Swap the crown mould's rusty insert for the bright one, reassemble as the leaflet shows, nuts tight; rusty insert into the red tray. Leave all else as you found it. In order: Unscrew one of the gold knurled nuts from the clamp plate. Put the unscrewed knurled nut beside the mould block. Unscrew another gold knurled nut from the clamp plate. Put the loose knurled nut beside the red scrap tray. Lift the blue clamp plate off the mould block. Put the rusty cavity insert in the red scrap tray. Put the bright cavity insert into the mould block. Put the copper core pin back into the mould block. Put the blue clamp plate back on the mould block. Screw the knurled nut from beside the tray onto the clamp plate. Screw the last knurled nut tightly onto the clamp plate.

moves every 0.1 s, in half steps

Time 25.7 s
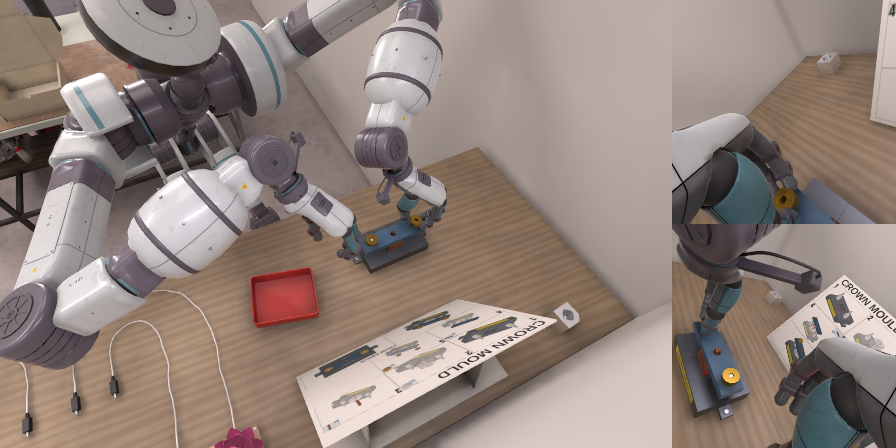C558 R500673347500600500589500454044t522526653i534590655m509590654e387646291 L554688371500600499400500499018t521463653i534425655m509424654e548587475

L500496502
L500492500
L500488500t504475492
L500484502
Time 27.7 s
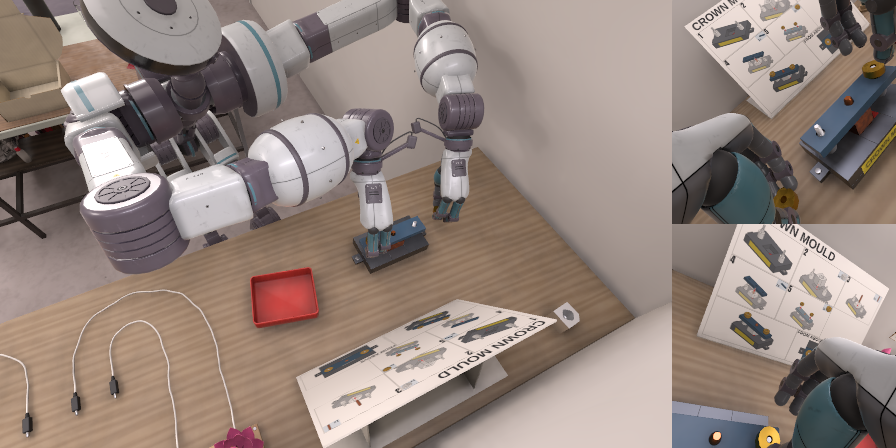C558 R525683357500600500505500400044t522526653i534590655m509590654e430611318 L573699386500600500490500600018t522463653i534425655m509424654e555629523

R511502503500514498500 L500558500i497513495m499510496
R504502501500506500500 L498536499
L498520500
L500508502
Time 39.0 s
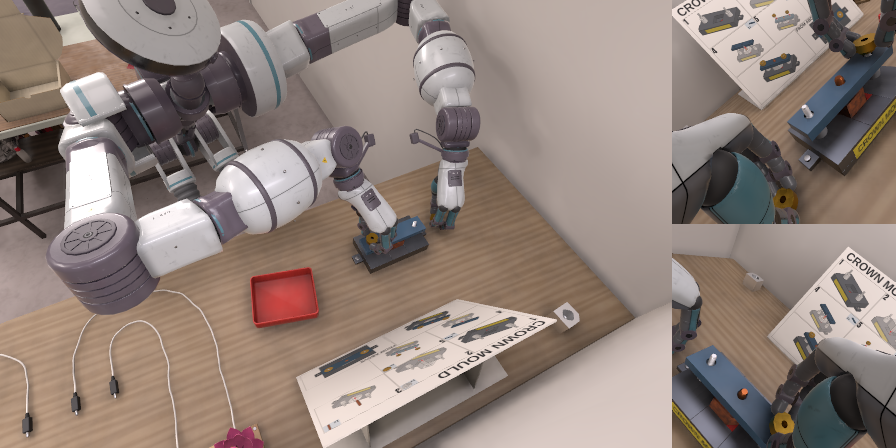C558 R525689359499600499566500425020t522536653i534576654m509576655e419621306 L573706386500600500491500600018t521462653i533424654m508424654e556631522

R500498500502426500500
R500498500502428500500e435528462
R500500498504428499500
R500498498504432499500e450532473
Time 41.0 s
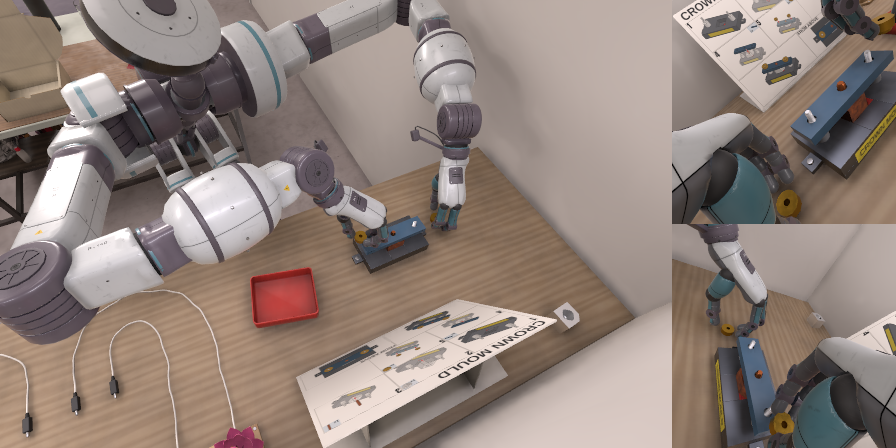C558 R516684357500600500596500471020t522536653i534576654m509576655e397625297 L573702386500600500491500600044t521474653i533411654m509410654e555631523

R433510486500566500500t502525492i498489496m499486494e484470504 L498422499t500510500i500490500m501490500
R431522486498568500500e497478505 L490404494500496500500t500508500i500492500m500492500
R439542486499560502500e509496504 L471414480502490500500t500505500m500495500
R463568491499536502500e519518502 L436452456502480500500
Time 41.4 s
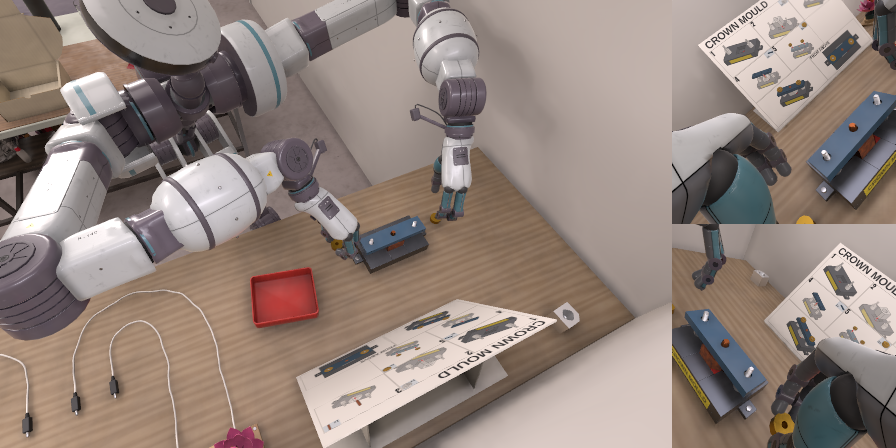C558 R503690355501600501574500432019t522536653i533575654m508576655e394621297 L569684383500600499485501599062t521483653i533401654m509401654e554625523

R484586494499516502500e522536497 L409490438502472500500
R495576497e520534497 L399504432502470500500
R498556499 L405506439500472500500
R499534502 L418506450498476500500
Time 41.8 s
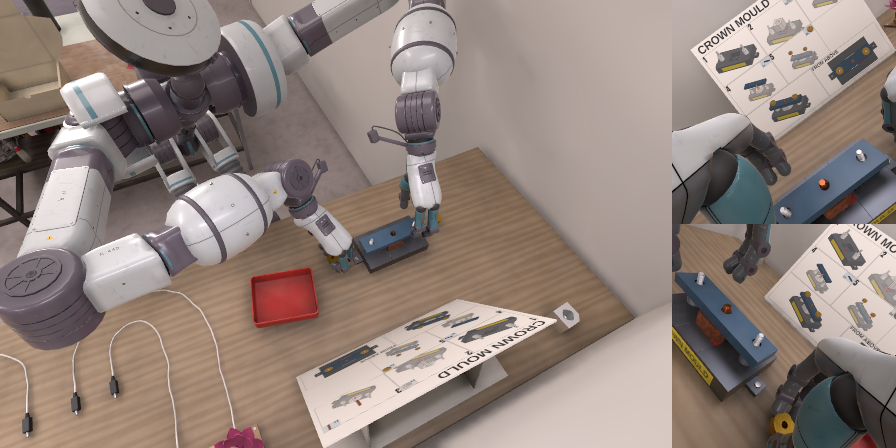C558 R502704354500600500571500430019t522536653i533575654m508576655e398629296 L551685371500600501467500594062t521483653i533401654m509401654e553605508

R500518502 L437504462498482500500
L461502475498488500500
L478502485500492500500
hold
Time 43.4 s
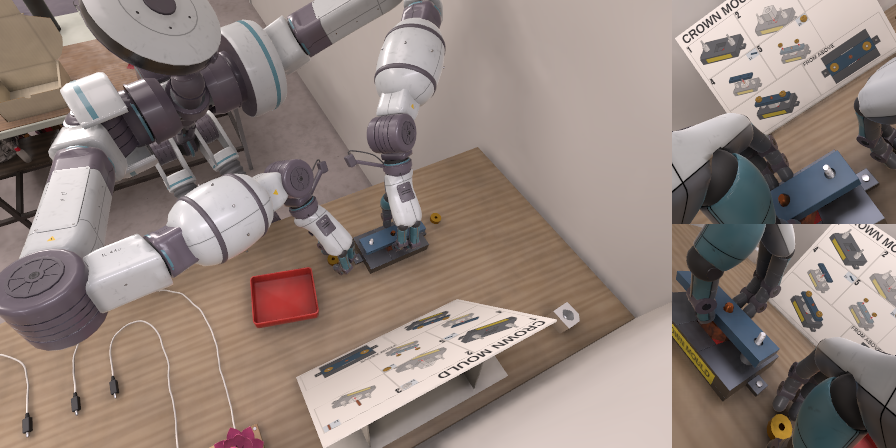C558 R502704354500600500571500430036t522529653i534584654m509585655e398630296 L541694364500600500457500590042t521474653i533411654m509412654e553599494

R500434500t500490500i500512501m500512500e489458507 Lt500497500i500504500m500504500e503508503
R500410502t500490500i500511500m500510500e483448508 Lt500501500i500504500m500499500
R498398500500498500500t500490500i500511500m500510500e478442512 Lt501500500i500499500m500501500
R491400488500490500500 L500500500t501490499i500503500m500505499
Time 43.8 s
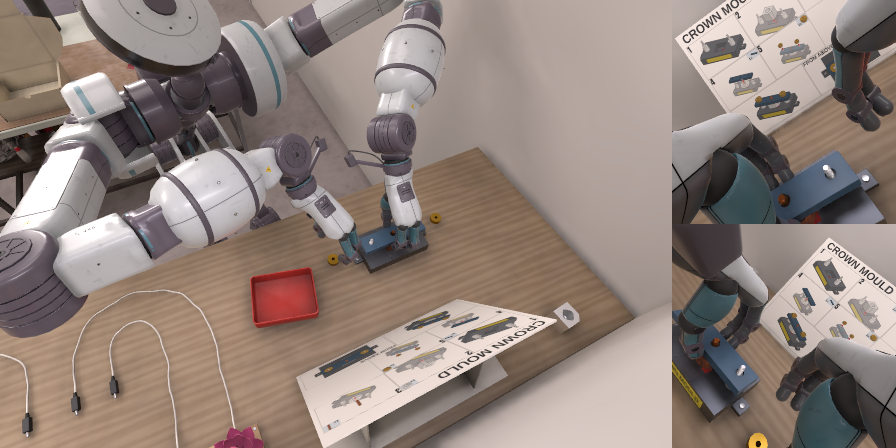C558 R502684354501600500572499431062t521516653i534599655m509599655e394619298 L541694364500600500457500590041t522474653i533413655m509413654e553600495

R482418476500480502500t500497500 Lt501480496i499508498m500509497
R477452466500472500500 Lt502474493i499512497m499512496
R477482464500470500500 Lm499512496
R483498471502476500500 L500496498t502475494i499513497m499514496
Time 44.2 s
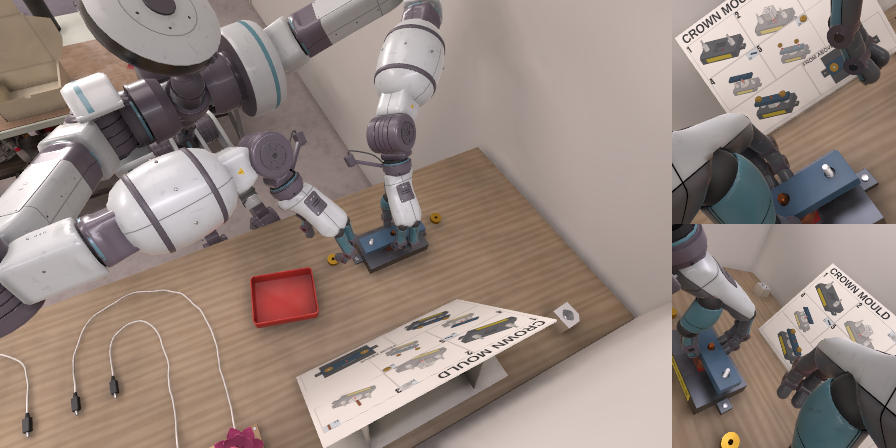C558 R497675348500600499583499444066t521515653i534601655m509601654e380618295 L540694365500600500457500590036t521470653i533414654m509414654e553600495

R490502484502484500500 L500492500
R496502493 L500484500
L500478500
L500474500
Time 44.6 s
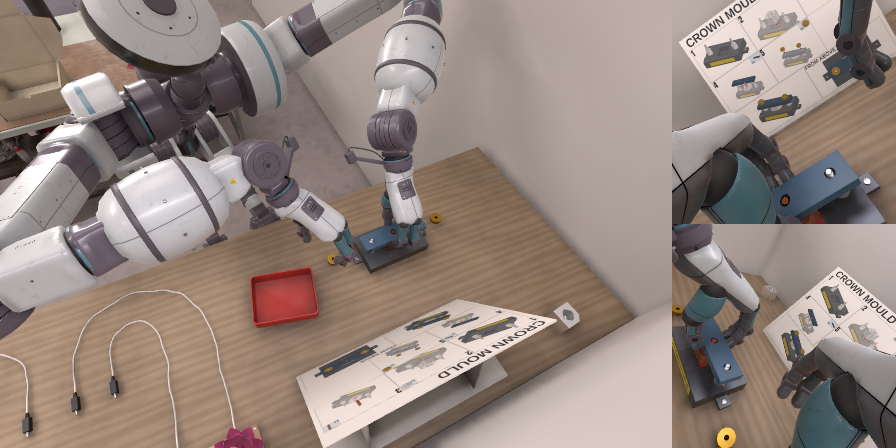C558 R496676346500600500587500451066t521515653i534601655m509601654e376621294 L541691364500600500457500590036t521471653i533414654m509414654e553599496

L502470500
L511462502
L526458504
L562472510
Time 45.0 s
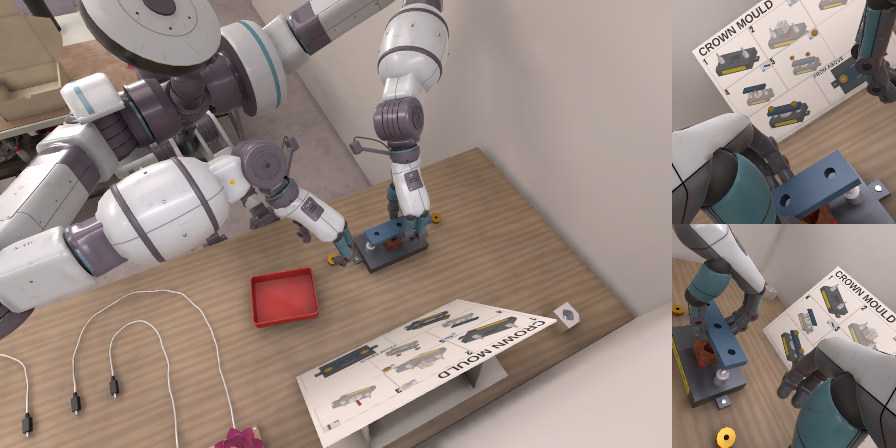C558 R496676346500600500587500450066t521515653i534601655m509601654e376621294 L543684365500600500457500590036t521471653i533414654m509414654e551597499

L596490515
L620502518
L628504518
L630504520
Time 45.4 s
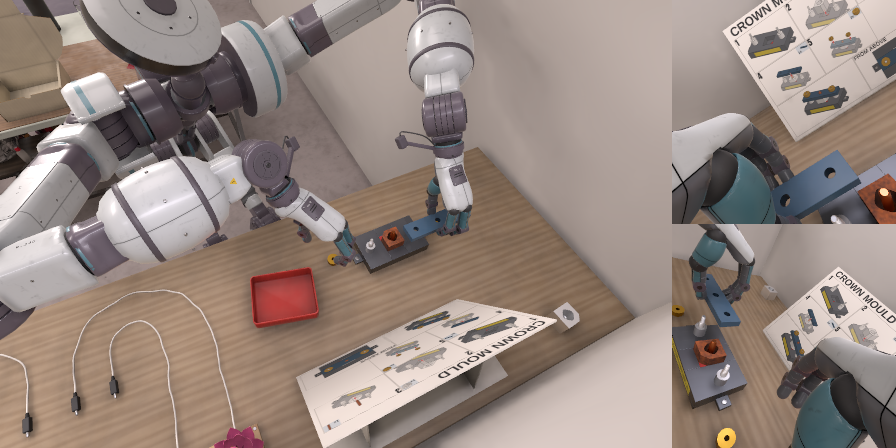C558 R496676346500600500587500450066t521515653i534601655m509601654e376621294 L570683369500600500457500590036t521471653i533414654m509414654e553605505

L628504520500500500500
L624510519
L613524518
L579552512
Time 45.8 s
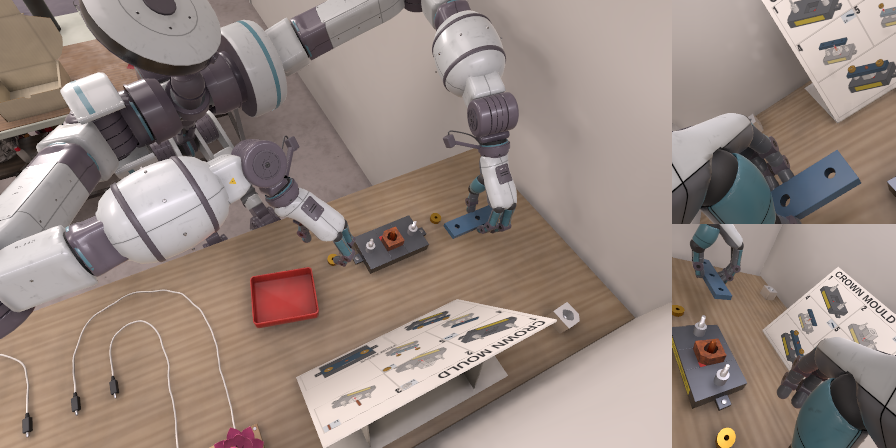C558 R496676346500600500587500450066t521515653i534601655m509601654e376621294 L596687373499600500457500590036t521471653i533414654m509414654e556612506

L542576504
L515580501
L500568500
L496546501
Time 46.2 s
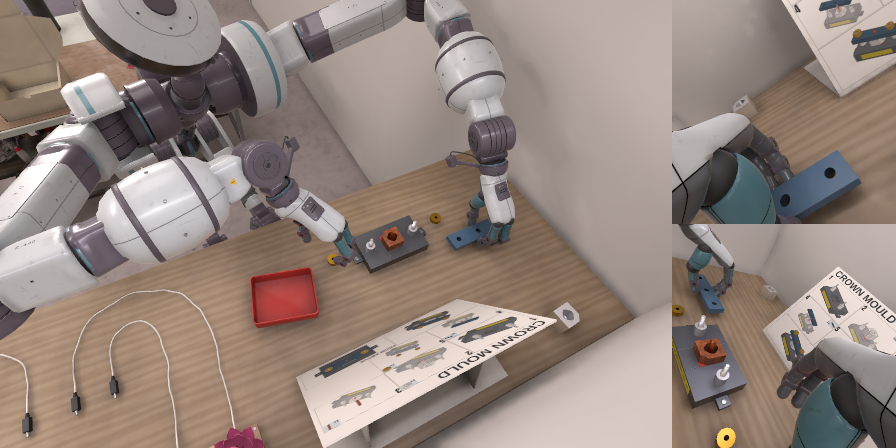C558 R496676346500600500587500450066t521515653i534601655m509601654e376621294 L599704373500600501457499590036t521471653i533414654m509414654e559616503

L496526501
L498510500
hold
hold
hold
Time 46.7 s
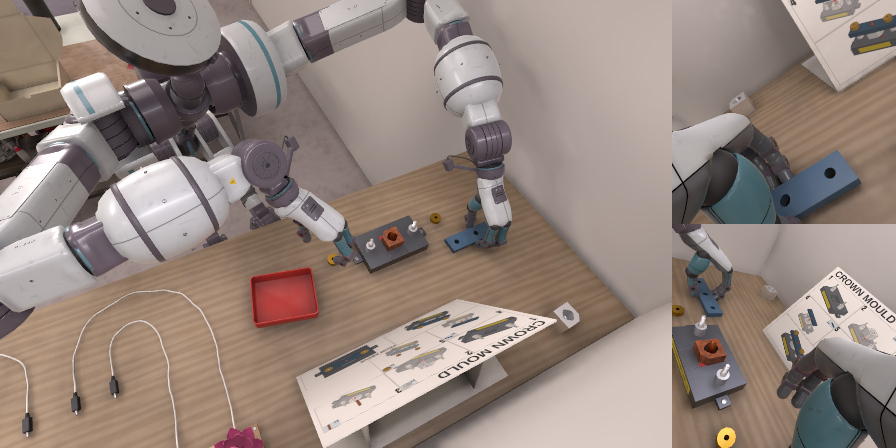C558 R496676346500600500587500450066t521515653i534601655m509601654e376621294 L599706373500600500457500590036t521471653i533415654m509414654e559617502

R510502506500504500500e516488506 L500504500t501487497i499506499m500506498
R526504512500510500500 Lt500499500i500501500m500501500
R551508524500520500500 Lt500501500i500499500m500499500
R575516535500530502500
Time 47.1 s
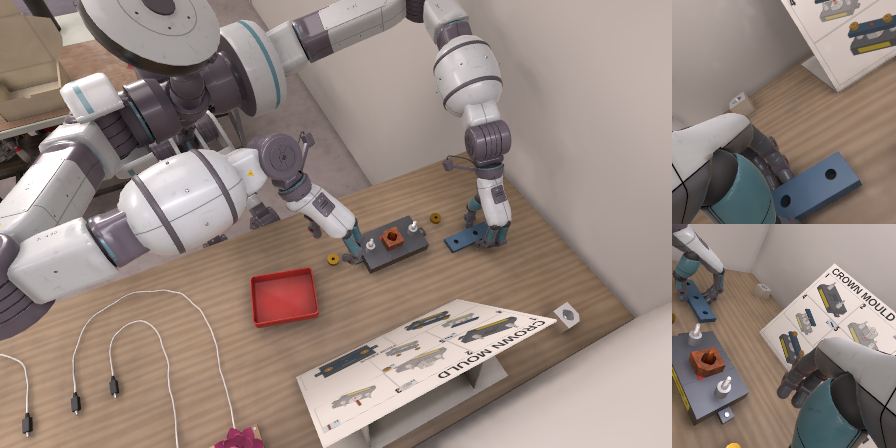C558 R501676348501600500583500444066t521515653i534601655m509601654e384618296 L599706373500600500457500590039t521473653i533414655m509414654e559617502

R596520547499538502500e645476547 L502506500t500500499i500499500m500499500
R612522553498544500500e663472567 L502504500498500500500t500501500i500498500m500498500
R620522559498548499500e668484580 L500494502t500504500i500494500m500494500
R615526558498548499500e659500587 L500480502t500507500i500489500m500489500
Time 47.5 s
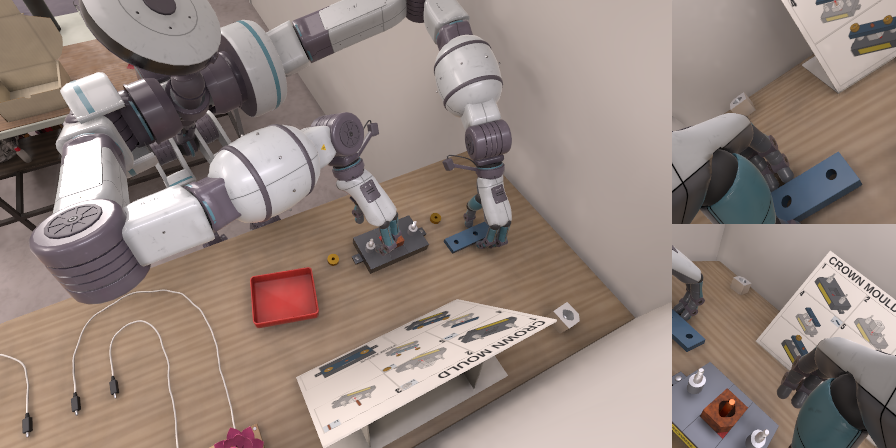C558 R527681361499600501557501418066t521515653i534601655m509601654e417614308 L599705373500600500457500590046t521476653i533409654m509410654e559617502

R593534545498538499500e626510576 L500452500t500510500i500489500m500488500
R565542531498526499500e586516555 L502432493t500508500i500491500m500491500
R530540515498514499500 L517428469
R509532504 L535440440500498500500i500498500
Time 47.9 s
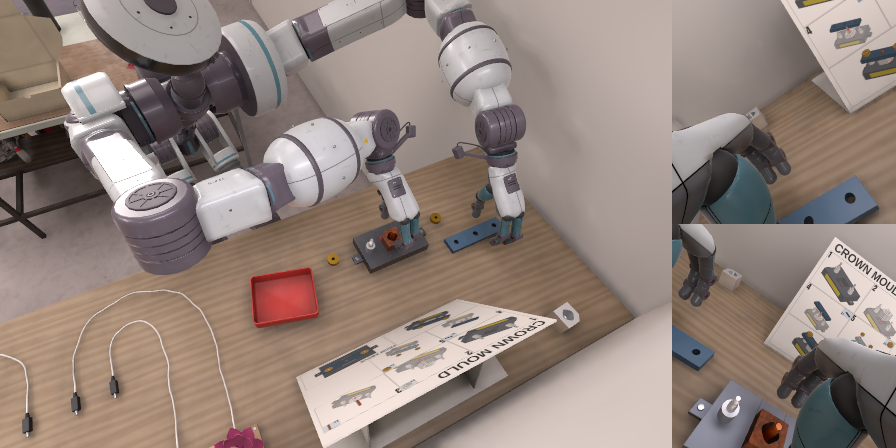C558 R539689367499600500543500410066t521515653i534601655m509601654e437618320 L601693371500600499457501590065t521485653i533399654m509399654e558614502

R501520498 L553470415502496501500
L564492400502496500500
L571504396500496500500
L571502396498496499500
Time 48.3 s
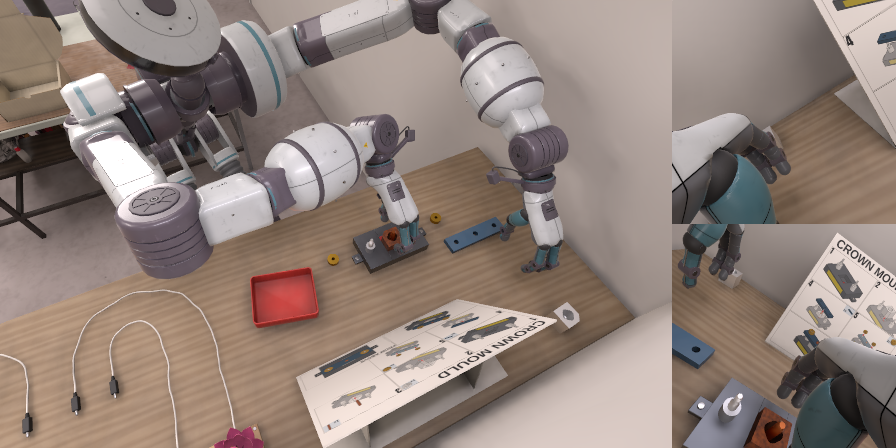C558 R539691366500600500543500410066t521515653i534601655m509601654e438619320 L615689348499600501455499589066t521485653i533399654m509399654e560611478

L569500397498496499500
L569500397499496496500
L569502397499496496500
L566504401499496496500
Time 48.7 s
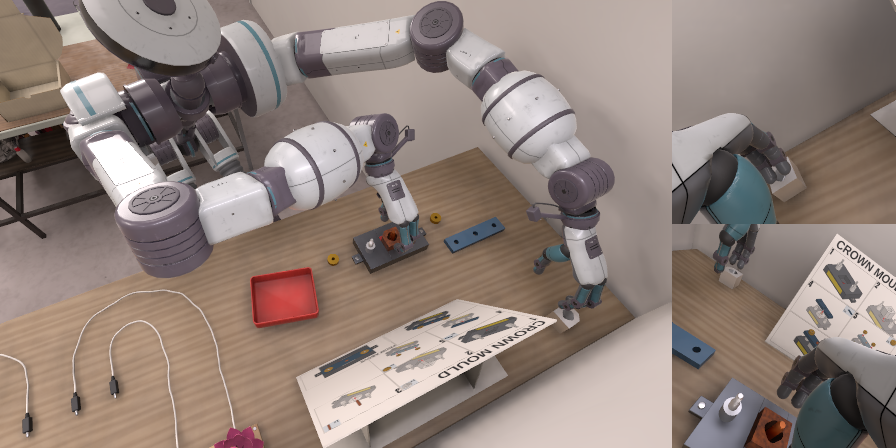C558 R539691366500600500543500410066t521515653i534601655m509601654e438619320 L629688325499600500453499588066t521485653i533399654m509399654e561618449

L550506428
L532506455497496497500
L523502470e495532454
R499498502e500498500 L520502474e499554463
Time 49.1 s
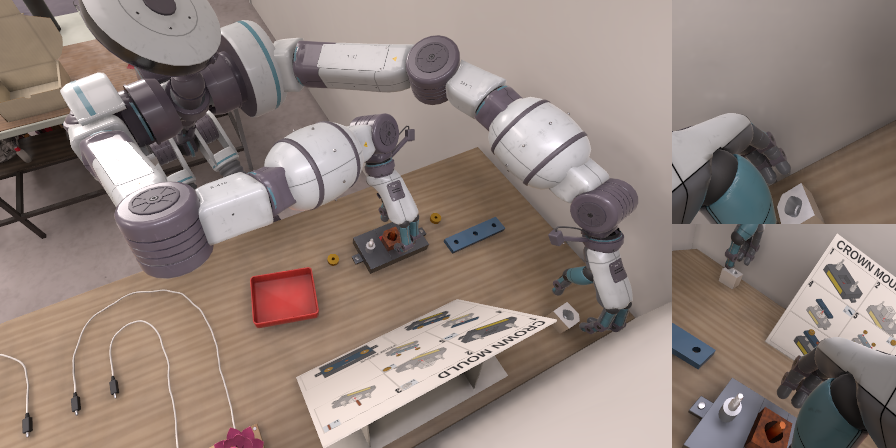C558 R539691366500600500543500410066t521515653i534601655m509601654e438619320 L635689315499600500451500587066t521485653i533399654m509399654e558627432

L516514482e503550479
L511528493e504532491
L507528494m499493500
Lm500492500
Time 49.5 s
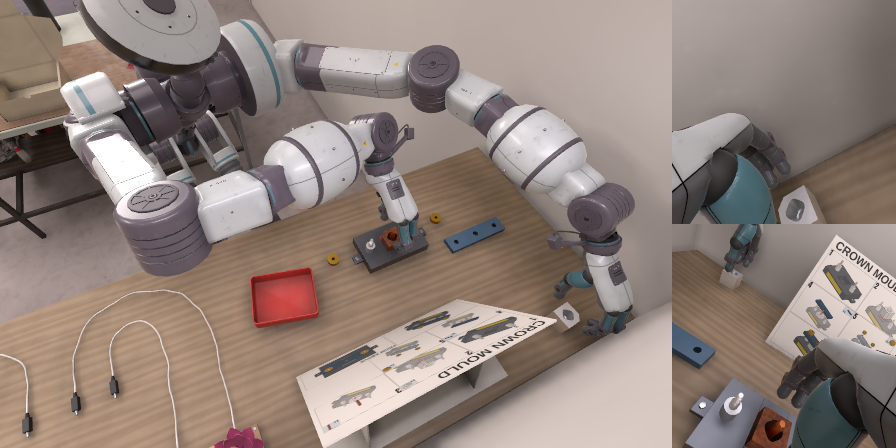C558 R539691367500600499543500410066t521515653i534601655m509601654e438619320 L636692314502600497451504587063t521485653i533399654m509405654e559634432

Lm500490500
Lm500489500
Lm500488500
Lm500487500
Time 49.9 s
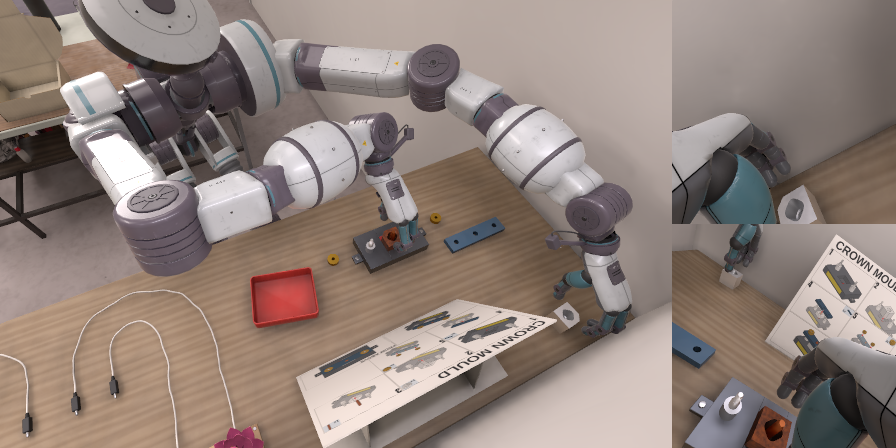C558 R538691367500600499543500410066t521515653i534601655m509601654e438619320 L636692314502600496451504587064t521485653i533399654m509403655e560634433

R503504495 Lm500487500
R504506493 Lm500487499
R506506492 Lm500487499
Lm500486499
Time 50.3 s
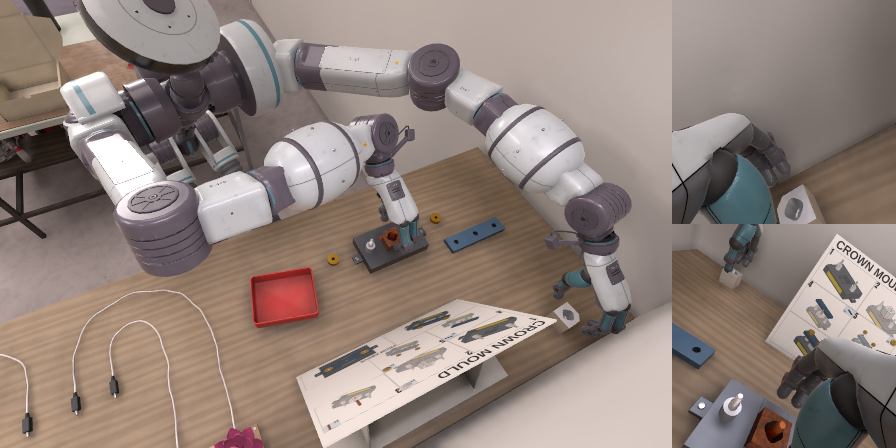C558 R539691366500600499543500410066t521515653i534601655m509601654e438619320 L636692314502600496451504587065t521485653i533399654m509402655e560634433

hold
Lm500485499
hold
hold
Lm500485499
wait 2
L499506496507502502500t500501500i500499500m499484498
L493508504504504501500t500504500i500496500m499480497
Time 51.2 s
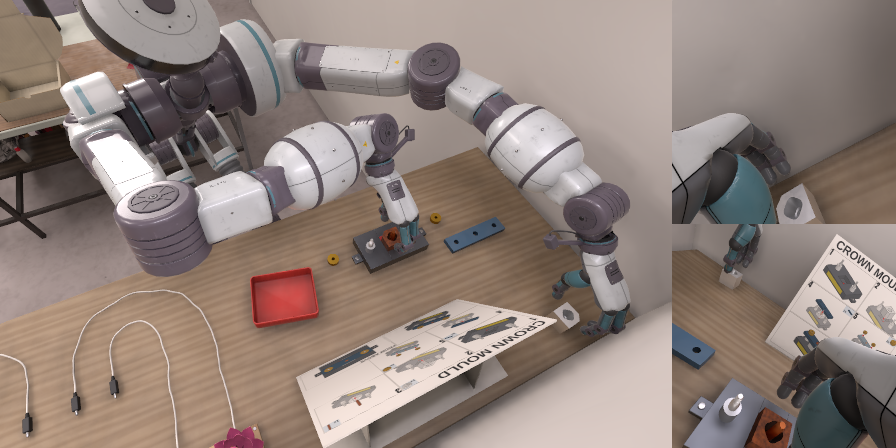C558 R539691366500600499543500410066t521515653i534601655m509601654e438619320 L636693315502600496451505587067t521485653i533399654m509397655e560633435

L493506504502504501500t500505500i500495500m500482497
L494502501
L495498497
Lm501495499
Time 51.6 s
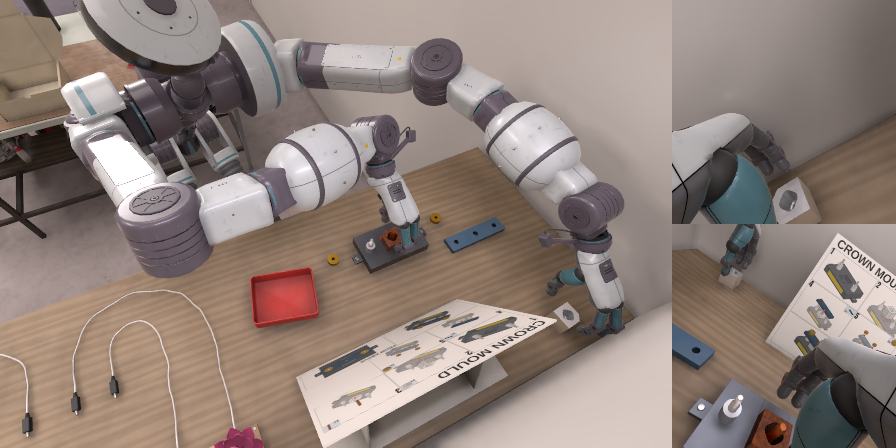C558 R539691366500600500543500410066t521515653i534601655m509601654e438619320 L635694316502600496451505587080t521490653i533394654m508385653e561633438

Lm501498500
Lm502499500
Lm502501501
Lm502502501
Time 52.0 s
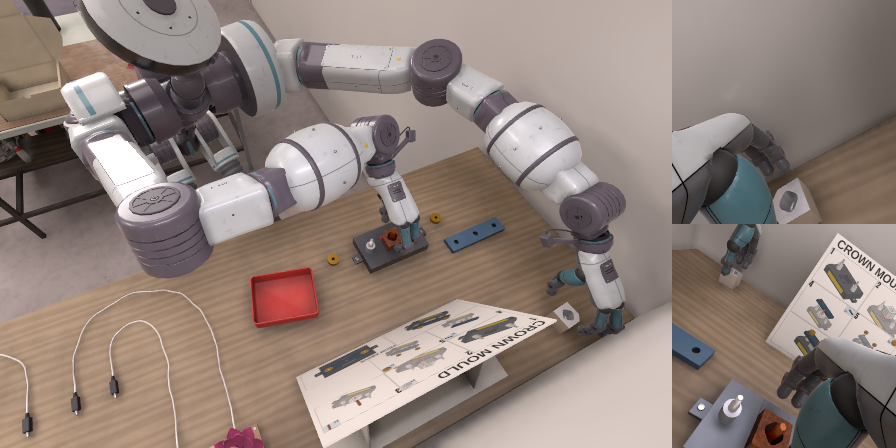C558 R539691366500600500543500410066t521515653i534601655m509601654e438619320 L635694316501600496451504587080t521491653i533394654m509386654e561633437

Lm502503501
Lm501504500
L500500500m500504500
Lm500503500
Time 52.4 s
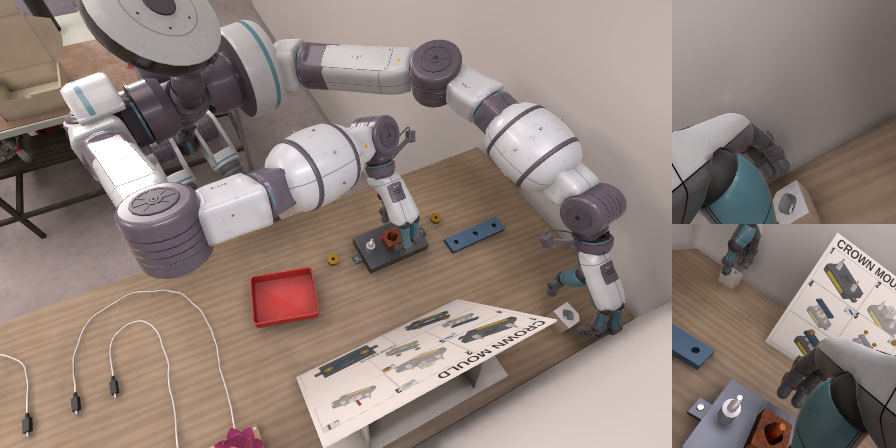C558 R539691366500600500543500410066t521515653i534601655m509601654e438619320 L634693315502600496452504588078t521491653i533394654m510390654e561633436

L497504503500500500500m500503500
L493508504500498500500m499502500
L495512505
L499518502
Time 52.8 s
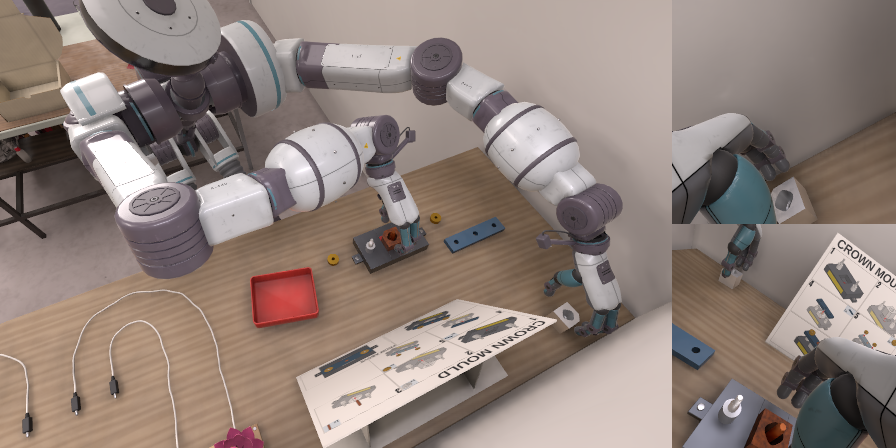C558 R539692366500600500543500410066t521515653i534601655m509601654e438619320 L634695316502600497451504587077t521491653i533394654m509393654e561632438

L500520500
L500520498
L500514500
L500510500
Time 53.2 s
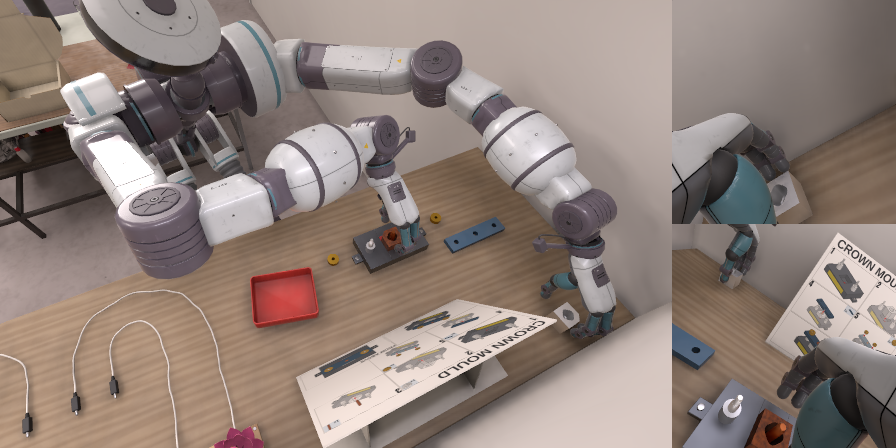C558 R539692366500600500543500410066t521515653i534601655m509601654e438619320 L634699316501600497451504587076t521491653i533394654m509393654e562634438

hold
hold
hold
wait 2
R499498502
